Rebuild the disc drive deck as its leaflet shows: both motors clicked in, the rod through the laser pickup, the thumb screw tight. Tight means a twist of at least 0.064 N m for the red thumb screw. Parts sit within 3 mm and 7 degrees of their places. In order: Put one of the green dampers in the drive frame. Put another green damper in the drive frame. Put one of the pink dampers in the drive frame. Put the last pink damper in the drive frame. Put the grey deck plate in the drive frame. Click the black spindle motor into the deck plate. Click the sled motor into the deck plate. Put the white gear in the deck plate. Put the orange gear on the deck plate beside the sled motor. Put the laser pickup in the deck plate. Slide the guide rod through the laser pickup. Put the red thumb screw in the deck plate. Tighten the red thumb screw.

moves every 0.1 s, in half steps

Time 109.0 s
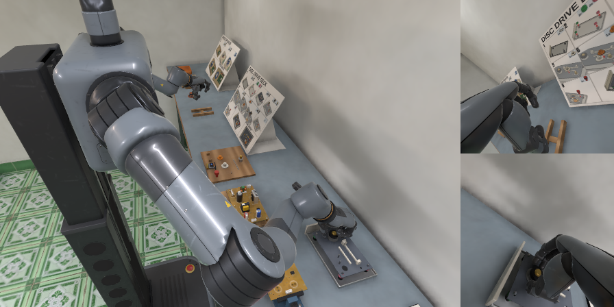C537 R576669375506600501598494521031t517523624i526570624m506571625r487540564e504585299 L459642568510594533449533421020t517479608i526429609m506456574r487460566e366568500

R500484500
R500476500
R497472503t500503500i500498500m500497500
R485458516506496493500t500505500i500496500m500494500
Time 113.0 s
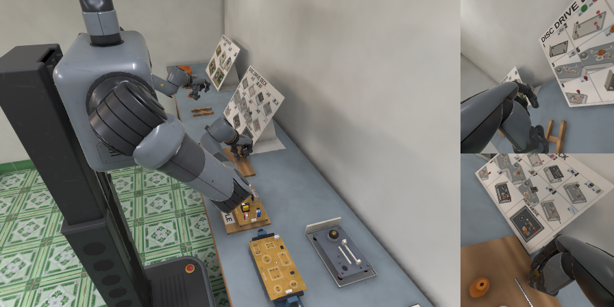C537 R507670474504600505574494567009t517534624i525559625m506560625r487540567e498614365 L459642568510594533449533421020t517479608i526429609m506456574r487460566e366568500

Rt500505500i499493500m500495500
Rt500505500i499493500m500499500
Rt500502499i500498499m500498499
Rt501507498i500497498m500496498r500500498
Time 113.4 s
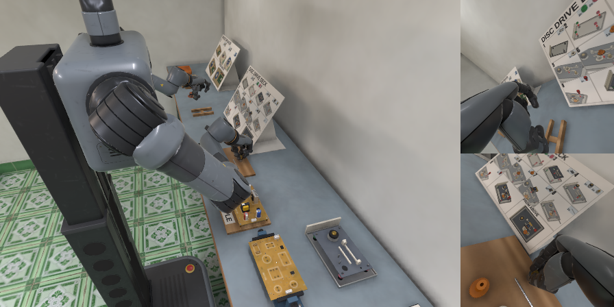C537 R507670474504600505574494567005t516535624i524555625m506558625r487540567e498614365 L459642568510594533449533421020t517479608i526429609m506456574r487460566e366568500

Rt502510496i500496497m500494497r500500497
R500498500
R500486500t501507498i500495498m500497499r500500497
R500470500t501507498i499492498r500500497
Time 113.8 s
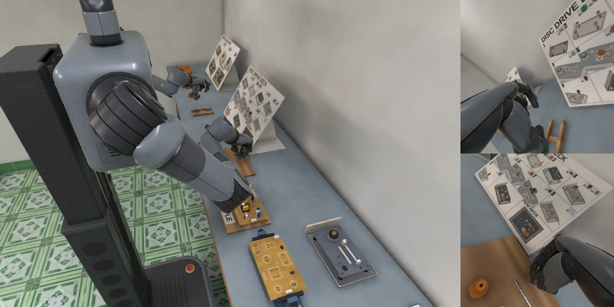C537 R507668474504600505574494567001t517538623i524556625m506555623r487540563e498613365 L459642568510594533449533421020t517479608i526429609m506456574r487460566e366568500

R500462500t501508498m500498500r500500497e513490500
R498464499m500498499r500500497e513490500
R500478500t502509497m500497499r500500497
R501492498t502510497
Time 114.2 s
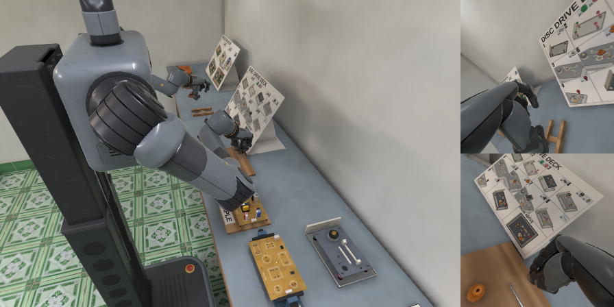C537 R507663474504600505574494567001t516538623i524555625m506554624r487540559e500612364 L459642568510594533449533421020t517479608i526429609m506456574r487460566e366568500

Rr500501498
R500500500
R501494498501502498500
R503466490504504493500t502509497i499492497r500501499
R507440477510506486500
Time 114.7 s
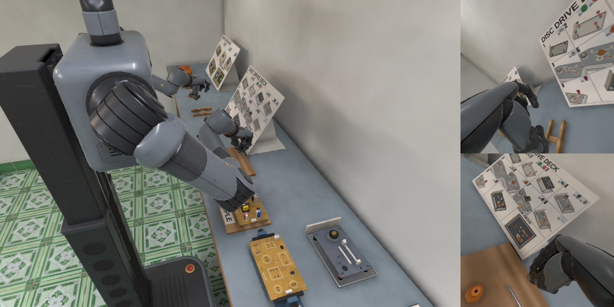C537 R507661473506600505574492567000t516538623i524555625m506554624r487541558e500612363 L459642568510594533449533421020t517479608i526429609m506456574r487460566e366568500

R512444452516506482500t502510497r500501499
R518466426516508480500t502511497m500496499e513504420
R531486409516510480500t502513496i499491497m500496498e512500403
R546496401516510482500t502514495i499491496e507494393
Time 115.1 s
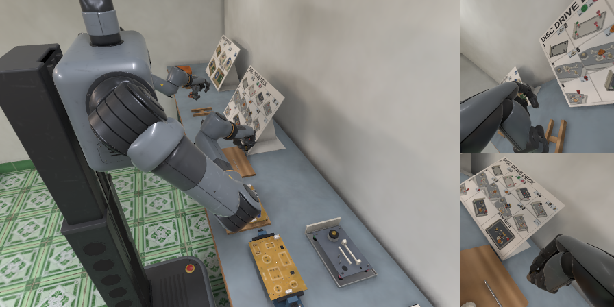C537 R513651459521596517576473559000t516538623i524555625m506554624r486543557e503613348 L459642568510594533449533421020t517479608i526429609m506456574r487460566e366568500

R555502400515508484500i499490496m500495497e500488389
R555504400513508485500t502514495e497480393
R554502401509508490500e495472398
R556502402506510495500e493464406
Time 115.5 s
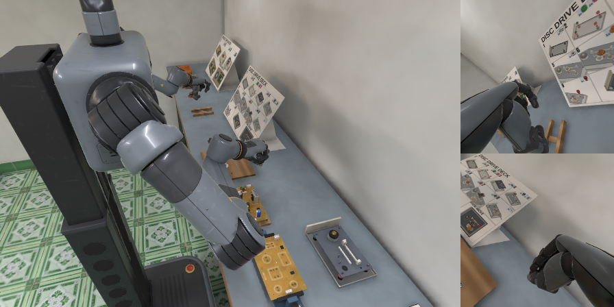C537 R525651438532592524576460552000t516538623i524555625m506554623r486543557e502608324 L459642568510594533449533421020t517479608i526429609m506456574r487460566e366568500

R556502402505510497500t502512496i499492497m500496498e491458412
R556500402505508497500t502510497i499493498m500497499e488454415
R556502402503508497500e484452420
R556500402503510497500e482448428
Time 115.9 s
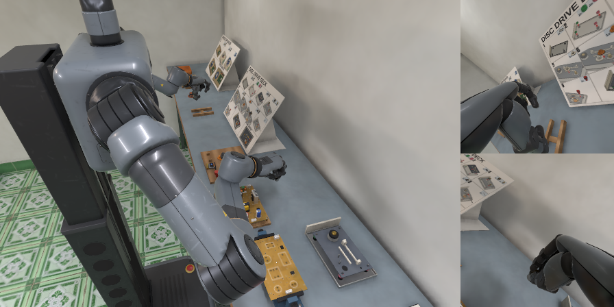C537 R537651417535590525578457545000t516538623i524555625m506554624r486543557e500599306 L459642568510594533449533421020t517479608i526429609m506456574r487460566e366568500

R556500402502510499500e480446434
R556500404504508499500e478444439
R556500404505508497500e477444445
R556500402503510497500e478446454
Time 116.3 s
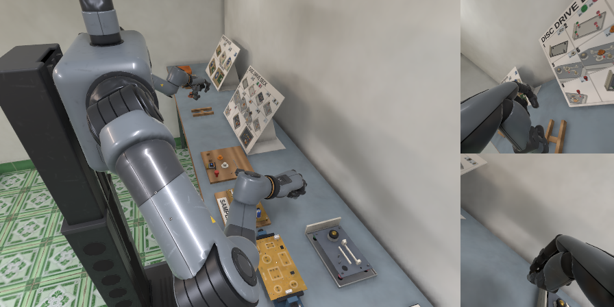C537 R549651396538589525580455539000t516538623i524555625m506554624r486543557e495587293 L459642568510594533449533421020t517479608i526429609m506456574r487460566e366568500

R556500402502510499500e480446461
R558500405500510500500
R558500405496510505500
R558498405493510510500
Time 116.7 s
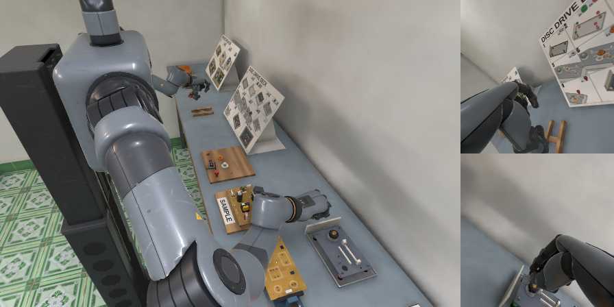C537 R561651375539589522583455533000t516538623i524555625m506554624r486543557e491575285 L459642568510594533449533421020t517479608i526429609m506456574r487460566e366568500

R558502405492510514500
R557510408490508514500e502458492
R551528421490508514500e510476501
R542544437490508512500
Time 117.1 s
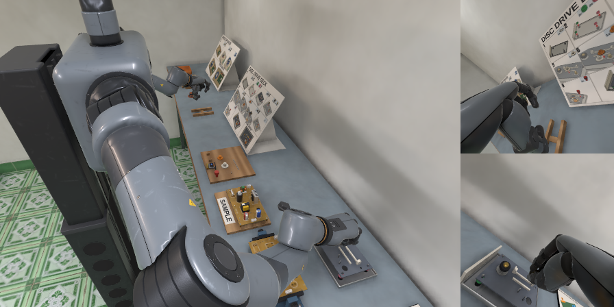C537 R573654356531594514589467530000t516538623i524555625m506554624r486543557e491567283 L459642568510594533449533421020t517479608i526429609m506456574r487460566e366568500

R526554462491508510500t502511496i499492497m500496498
R513550479491506508500t502513496i499491497m500495498
R504530493t502514495i499491496
R501508498
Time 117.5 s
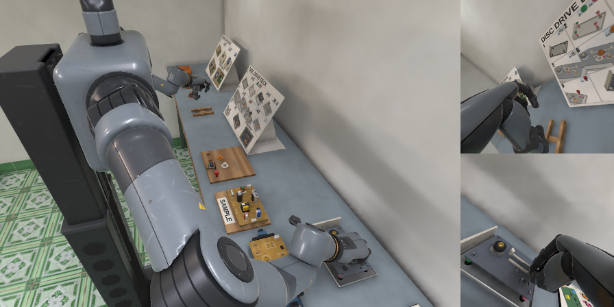C537 R576664350525596508592473528000t516538623i524555625m506554624r486543557e494571285 L459642568510594533449533421020t517479608i526429609m506456574r487460566e366568500

Rt502512496i499492497m500496498
Rt502510497i499493498m500497499
hold
R498504499500498500500m500497498
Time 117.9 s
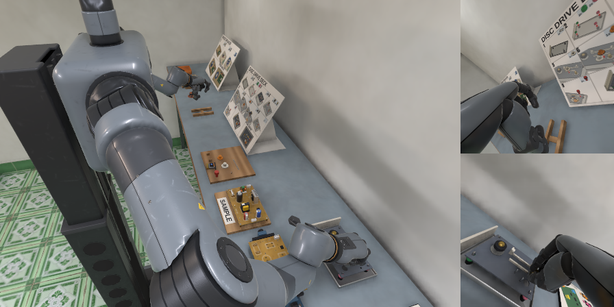C537 R576664350526596507592473528000t516538623i524555626m506554624r486543557e493572285 L459642568510594533449533421020t517479608i526429609m506456574r487460566e366568500

R497506497
R497510497
R498512499
R500512500
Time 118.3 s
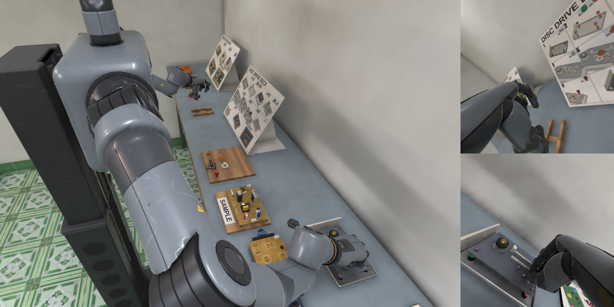C537 R576666349526596508592473529000t516538623i524555626m506554624r486543557e493573286 L459642568510594533449533421020t517479608i526429609m506456574r487460566e366568500

R500508500
R498506499
R496504499
R496502499499498504500
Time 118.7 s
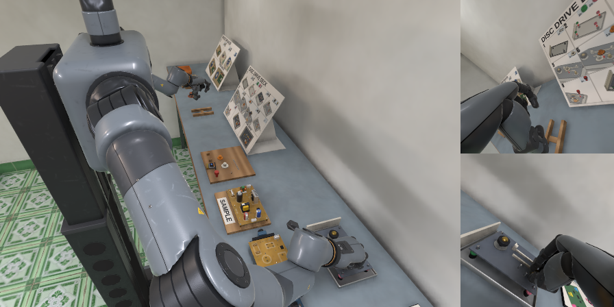C537 R575667349526596508592473529000t516538623i524555626m506554624r486543557e493574286 L459642568510594533449533421020t517479608i526429609m506456574r487460566e366568500

R500502500497498510500
R506500502494500519500
R509502505490500526500
R510502503491500522500
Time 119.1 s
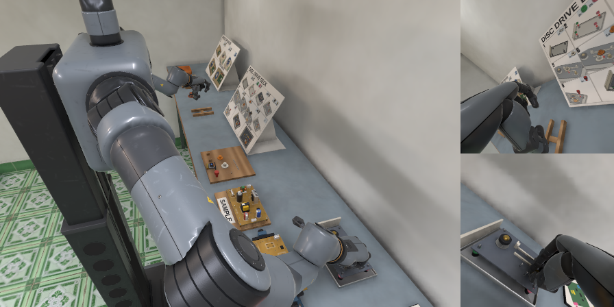C537 R576668349513599504594486530000t516538623i524555626m506554624r486543557e498569288 L459642568510594533449533421020t517479608i526429609m506456574r487460566e366568500

R508500502495500517500t502512496i499492497m500496498
Rt502510497
Rt502512496
Rt502510497m500496499
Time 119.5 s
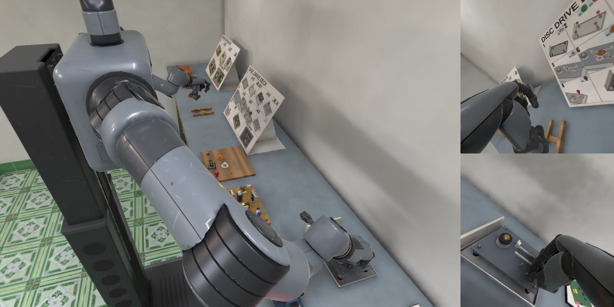C537 R577668350506600502595494531000t516538623i524555625m506554623r486543557e502566290 L459642568510594533449533421020t517479608i526429609m506456574r487460566e366568500

Ri499493497m500497499
R500502500
R500508500
R500512500
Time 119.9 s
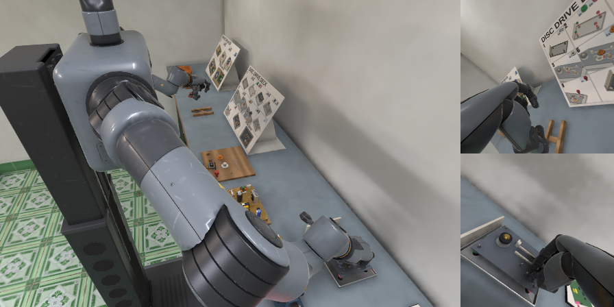C537 R577669350506600502595494531000t516538624i524555625m506554624r486543557e502567290 L459642568510594533449533421020t517479608i526429609m506456574r487460566e366568500

R500514500
R500514500
R500516500m500497498
R500520500t502512496i499492497m500496498
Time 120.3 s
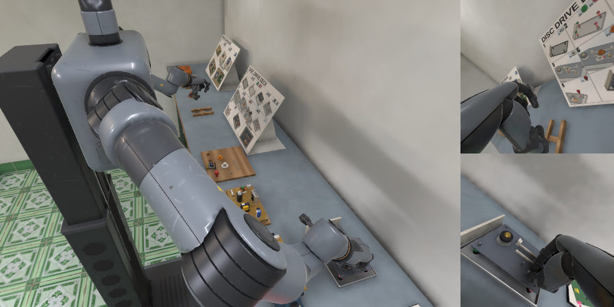C537 R577670350507600502595493531000t516538624i524554625m506553624r486543557e502569290 L458642568510594533449533421020t517479608i526429609m506456574r487460566e366568500

R500526500t502514495
R498530499i499491497m500495498
hold
R500530500t502514495 L504500499
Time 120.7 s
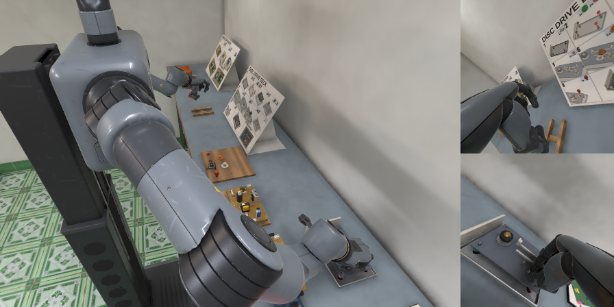C537 R577670350507600502595493531000t516538623i524554625m506553623r486543557e502569291 L458642568510594533449534421020t517479608i526429609m506456574r487460566e366568500

hold
L506500500
R498528499
R498522499
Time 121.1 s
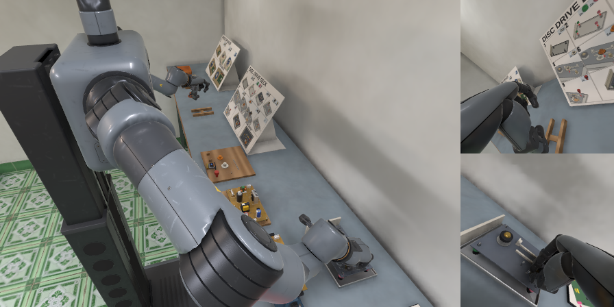C537 R577670350507600502595493530000t516538623i524554625m506553623r486543557e502569291 L458642568510594533449534421020t517479608i526429609m506456574r487460566e366568500

R498512499
R498506499
R498500499 L504498499
R498496499
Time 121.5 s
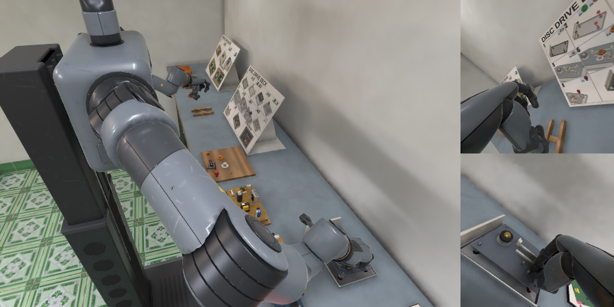C537 R577670350506600502595494531000t516538623i524554625m506553624r486543557e501568290 L458642568510594533449533421020t517479608i526429609m506456574r487460566e366568500

R500494500 L500500500
R500494500t502510497i499494498m500498499
hold
hold
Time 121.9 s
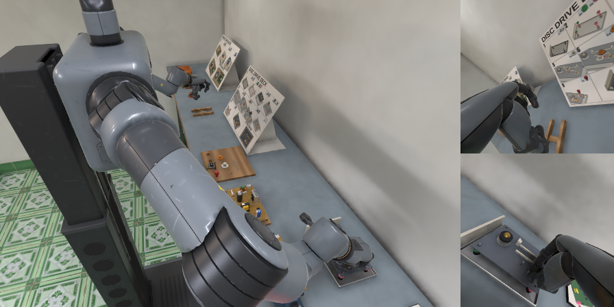C537 R577669350506600502595494531000t516538623i524554625m506553624r486543557e501568290 L458642568510594533449533421020t517479608i526429609m506456574r487460566e366568500

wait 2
R500502500
R500504500
R500504500t501506498i500497498m500500499r500499502
Rt501499499i500503499m500505500r500499505
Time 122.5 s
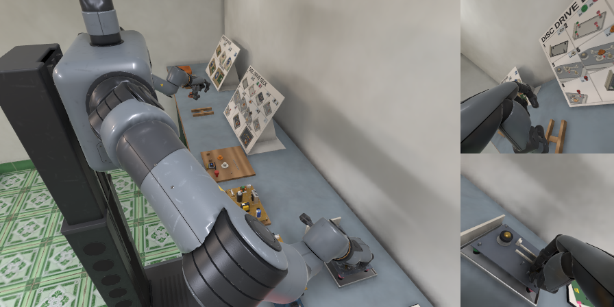C537 R577670350506600502595494531000t516537623i524554625m506554624r486542557e501568290 L458642568510594533449533421020t517479608i526429609m506456574r487460566e366568500

Rt500495500i501509500m500508500r500497507
Rt500494500i501507500m500508501r500498507
Rr500499505
Rm500501501
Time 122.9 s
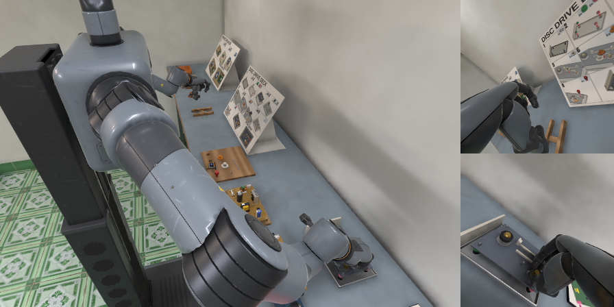C537 R577670350506600502595494531013t516532623i525562625m506562624r487540565e501568290 L459642568510594533449533421020t517479608i526429609m506456574r487460566e366568500

R498492499r500501502
R498484499
R500478500e504476499
R498472501t500497501i500502500m500503500e501474496 L500500500
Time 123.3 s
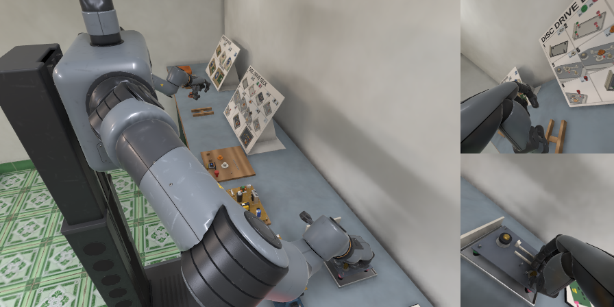C537 R577667349506600502595494531014t516531623i525562625m506562625r487541567e502565290 L459642568510594533449533421020t517479608i526429609m506456574r487460566e366568500

R489456516504498495500e491472489
R474448530507494490500t500498500e477480480
R458456550511490484500e476494482
R442474568511490483500e479516487
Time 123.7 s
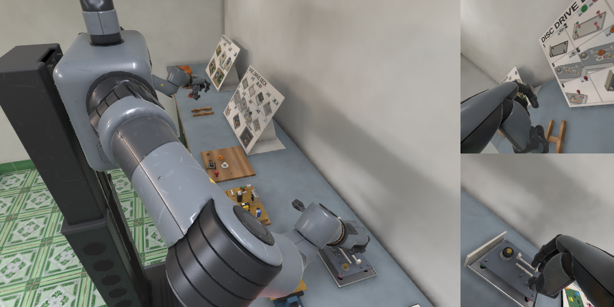C537 R572657356513599507593486534019t516529624i525564625m506565625r487541567e498561287 L459642568510594533448533421020t517479608i526429609m506456574r487460566e366568500

R434488581511490483500e485530494
R433498584511490484500
R435502585511488484500
R435502585508488486500
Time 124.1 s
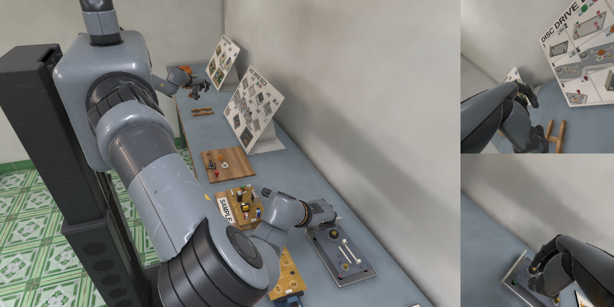C537 R558656374524596516588472539019t516529623i525564625m506565625r487541567e496569286 L459642568510594533449533421020t517479608i526429609m506456574r487460566e366568500

R435502585505490491500
R435502585501490498500e519542527
R437502584498490499500e523542534
R437500586496490499500e522548538
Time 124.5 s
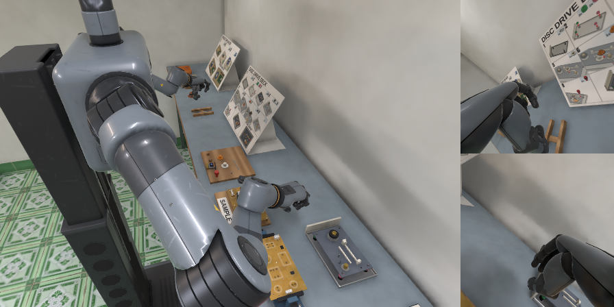C537 R545656392527594519583467545019t516529623i525564625m506565625r487541567e499579292 L459642568510594533449533421020t517479608i526429609m506456574r487460566e366568500

R435502585498490499500e518554543
R436502583499488498500e519552547
R437500584499488498500
R437500586498490499500
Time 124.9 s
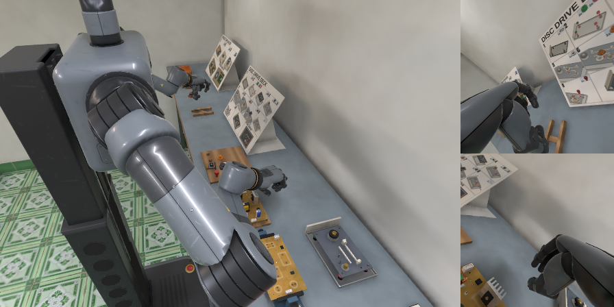C537 R531656410527594520578467552019t516529623i525564625m506565625r487541567e503591302 L459642568510594533449533421020t517479608i526429609m506456574r487460566e366568500

R437500586498490499500e513554567
R436500583496490499500e512548572
R437500584496490501500e508546578
R437500586495490503500e505544581
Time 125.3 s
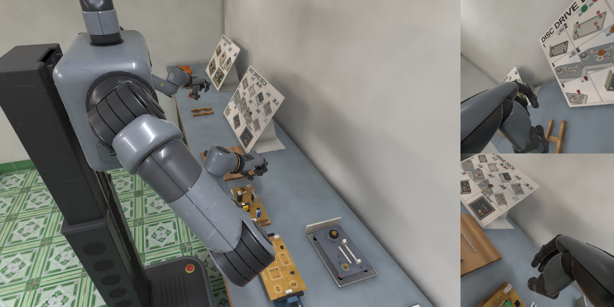C537 R517656429525595519574468559019t516529623i525564625m506565625r487541567e505602318 L459642568510594533448533421020t517479608i526429609m506456574r487460566e366568500

R437500586492490506500e505538587
R437500586490488512500e504530591
R439500586487488515500e501524594
R441504585487490515500e496518597
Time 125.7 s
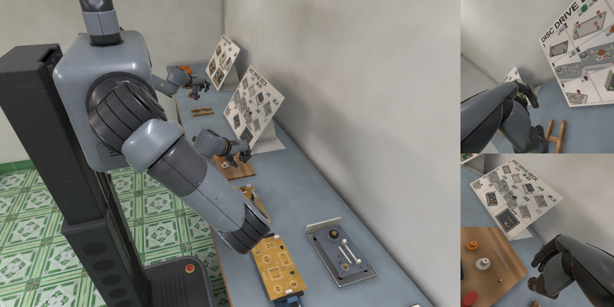C537 R503656447517598514571478567019t516529623i525564625m506565625r487541567e505609337 L459642568510594533449533421020t517479608i526429609m506456574r487460566e366568500

R446514576487490515500
R454524563489490516500
R470534545492492512500
R484538526493496508500
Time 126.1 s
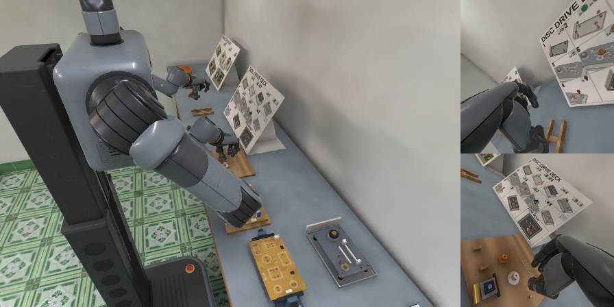C537 R493661461506600506568491573019t516529623i525564625m506565625r487541567e503612353 L458642569510594533449533421020t517479608i526429609m506456574r487460566e366568500

R493526510496498505500
hold
hold
hold
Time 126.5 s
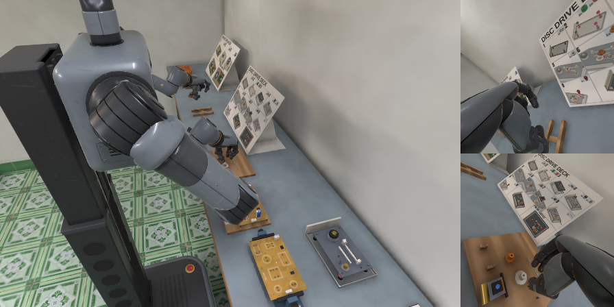C537 R492664462504600505568494573019t516529623i525564625m506565625r487541567e501613355 L459642568510594533449533421020t517479608i526429609m506456574r487460566e366568500

hold
hold
R491522508
R485542514e489506517
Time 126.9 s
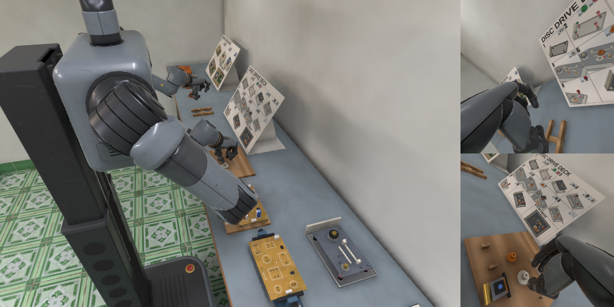C537 R491668463504600505568494573019t516529623i525564625m506565625r487541567e501613356 L459642568510594533449533421020t517479608i526429609m506456574r487460566e366568500

R488542511
R496530505
R500518500
hold
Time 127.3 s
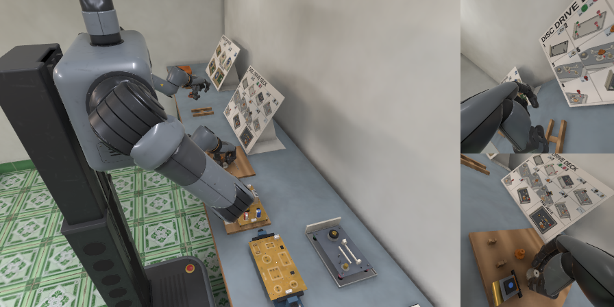C537 R490673465504600505568494573019t516529623i525564625m506565625r487541567e499614358 L459642569510594533449533421020t517479608i526429609m506456574r487460566e366568500

hold
Rt500503500i500496500m500496500
Rt500505500i499494500m500494500
hold
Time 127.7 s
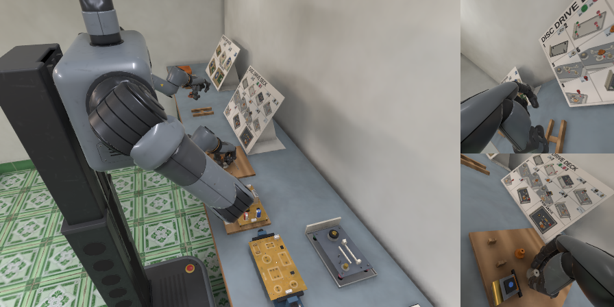C537 R490673464504600505568494573012t516532623i525560625m506561625r487541567e499614358 L459642569510594533449533421020t517479608i526429609m506456574r487460566e366568500

Rt500504500i499494499m500494499
Rt500504500i499494499m500494499
Rt500502500m500494500
Ri500499500m500500499
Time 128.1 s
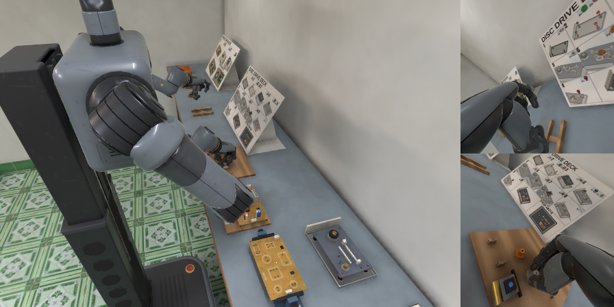C537 R490673464504600505568494573006t516533624i524556625m506556625r487541567e499614358 L459642568510594533449533421020t517479608i526429609m506456574r487460566e366568500

Rt501507498i500499499m500499499r500500498
Rt502511496i500497498m500498497r500500497
Rt502511496i500496498m500496498
R500498500t501510497i500494498m500494498r500500497
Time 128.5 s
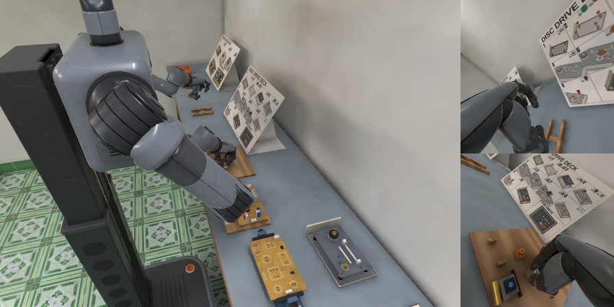C537 R490673464504600505568494573005t517536623i524557624m506557624r487541564e499614358 L459642568510594533449533421020t517479608i526429609m506456574r487460566e366568500

R500484500r500500497
R500470500r500500497
R500464500m500495498r500500497
R500464500
